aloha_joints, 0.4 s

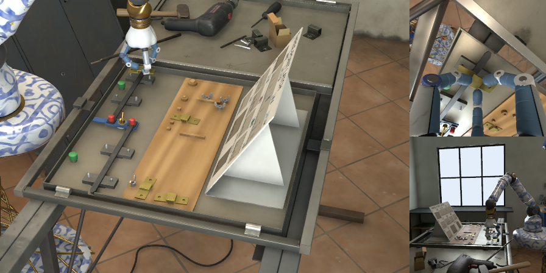R joints -9 31 40 108 -25 50 57, 395 281 944, 0 0 -100, 100 7 0, 24, tips 0 -20 132, 17 9 132, -18 10 132. Torso joints 542. Base. Camera 1014 -1362 2024, -20 77 -61, 97 26 1
[-0.155, 0.535, 0.690, 1.887, -0.444, 0.875, 1.002, 0.17, 0.000, -0.020, 0.132, 0.017, 0.009, 0.132, -0.018, 0.010, 0.132, 0.542, 0.000, 0.000, 0.000]

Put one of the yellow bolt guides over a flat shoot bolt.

[-0.168, 0.524, 0.679, 1.909, -0.433, 0.860, 1.074, 0.06, 0.000, -0.016, 0.130, 0.014, 0.007, 0.130, -0.014, 0.007, 0.130, 0.542, 0.000, 0.000, 0.000]
